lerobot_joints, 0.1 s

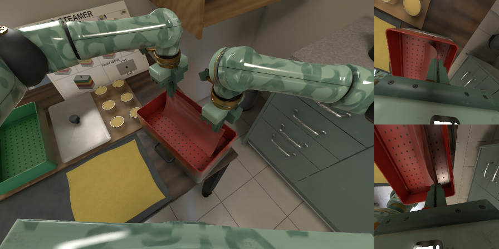R joints 81 27 -84 112 114 -115 75, 406 -76 932, -1 0 -100, 73 -69 -1, 2. L joints 92 16 -94 76 118 -101 138, 540 69 934, -1 0 -100, 73 -68 -1, 3. Torso joints 328. Base. Head 2 57. Camera 140 2 1351, 55 2 -84, 4 -100 0
{"right_j1.pos": 80.9, "right_j2.pos": 27.3, "right_j3.pos": -84.0, "right_j4.pos": 111.9, "right_j5.pos": 114.3, "right_j6.pos": -114.9, "right_j7.pos": 74.8, "right_grip.pos": 2, "left_j1.pos": 92.1, "left_j2.pos": 16.2, "left_j3.pos": -94.0, "left_j4.pos": 75.7, "left_j5.pos": 118.0, "left_j6.pos": -100.9, "left_j7.pos": 138.1, "left_grip.pos": 3, "t1.pos": 328.2, "forward.pos": 0.0, "left.pos": 0.0, "turn_left.pos": 0.0, "pan.pos": 2.1, "tilt.pos": 56.9}

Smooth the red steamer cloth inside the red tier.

{"right_j1.pos": 84.0, "right_j2.pos": 27.8, "right_j3.pos": -83.9, "right_j4.pos": 111.7, "right_j5.pos": 118.0, "right_j6.pos": -116.1, "right_j7.pos": 74.9, "right_grip.pos": 1, "left_j1.pos": 94.0, "left_j2.pos": 15.0, "left_j3.pos": -93.6, "left_j4.pos": 73.8, "left_j5.pos": 120.6, "left_j6.pos": -102.9, "left_j7.pos": 138.3, "left_grip.pos": 0, "t1.pos": 328.2, "forward.pos": 0.0, "left.pos": 0.1, "turn_left.pos": 0.0, "pan.pos": 2.1, "tilt.pos": 56.9}
